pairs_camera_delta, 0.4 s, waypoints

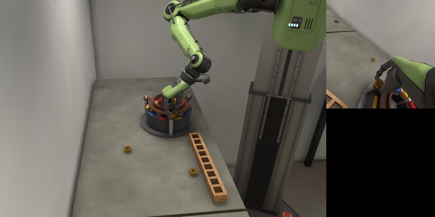R 34 17 1187, -3 87 48, -97 10 -23, 1, tips 1 36 124, 29 59 125, 7 45 70, -10 42 62. Base. Camera 725, 2 -86 -50

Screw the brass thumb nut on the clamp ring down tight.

position x=+0 y=+0 z=+0 rotation rx=-0.1 ry=-0.1 rz=+0.1 grip=-1 thumb thumb_x=+18 thumb_y=+12 thumb_z=-5 index index_x=-9 index_y=-12 index_z=-6 middle middle_x=+0 middle_y=+0 middle_z=-1 ring ring_x=+0 ring_y=+0 ring_z=+0 | base forward=+0 left=+0 turn_left=+0.0
